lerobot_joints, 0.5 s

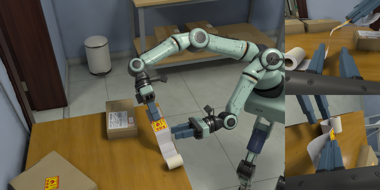R joints 55 44 42 51 10 77 8, 466 -415 128, 41 67 -62, 51 39 76, 0. L joints -75 90 -53 82 -162 52 17, 447 -337 67, 76 -65 0, -64 -75 -17, 32. Torso joints 276. Camera 1183 48 875, -65 -47 -60, -55 83 -6
{"right_j1.pos": 55.4, "right_j2.pos": 44.1, "right_j3.pos": 42.4, "right_j4.pos": 50.6, "right_j5.pos": 10.4, "right_j6.pos": 76.7, "right_j7.pos": 7.7, "right_grip.pos": 0, "left_j1.pos": -75.0, "left_j2.pos": 90.2, "left_j3.pos": -53.3, "left_j4.pos": 82.1, "left_j5.pos": -162.2, "left_j6.pos": 51.7, "left_j7.pos": 17.4, "left_grip.pos": 34, "t1.pos": 275.6}

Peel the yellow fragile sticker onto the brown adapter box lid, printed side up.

{"right_j1.pos": 55.3, "right_j2.pos": 44.2, "right_j3.pos": 42.4, "right_j4.pos": 50.6, "right_j5.pos": 10.4, "right_j6.pos": 76.8, "right_j7.pos": 7.7, "right_grip.pos": 0, "left_j1.pos": -74.1, "left_j2.pos": 90.3, "left_j3.pos": -53.3, "left_j4.pos": 80.9, "left_j5.pos": -162.6, "left_j6.pos": 51.2, "left_j7.pos": 17.6, "left_grip.pos": 37, "t1.pos": 275.6}
